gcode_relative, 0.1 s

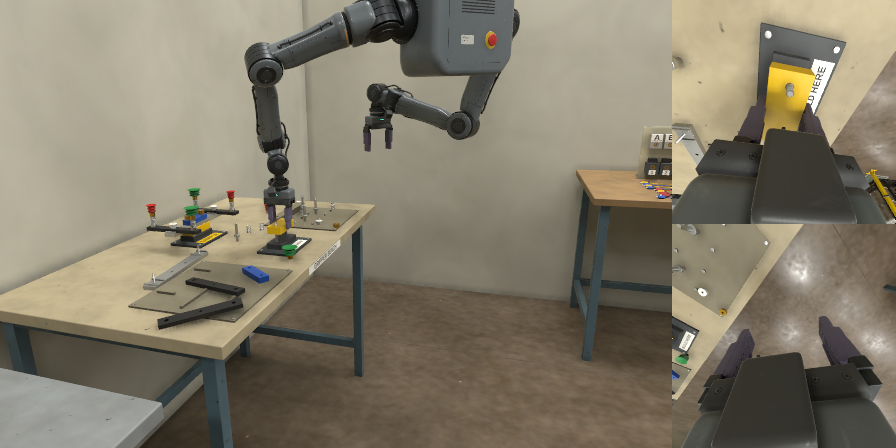R 457 -77 279, 0 0 -100, 0 -100 0, 94. L 358 422 75, 1 1 -100, -80 -61 -1, 48. Base. Camera -1113 1159 544, 80 -53 -28, -55 -83 -3

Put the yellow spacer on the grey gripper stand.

T2 G91 G1 X0.0 Y0.1 Z-7.9 A0.0 B0.0 C0.0 S34.0
